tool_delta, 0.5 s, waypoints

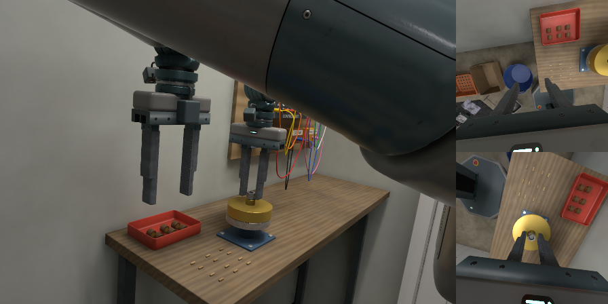R 79 229 741, 0 100 0, -87 0 49, 31. L -86 170 512, 0 100 0, 64 0 77, 69. Base. Camera 349, 2 18 98, 100 -9 0

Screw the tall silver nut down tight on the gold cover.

R501500500500500383500 L500500500 B500500500
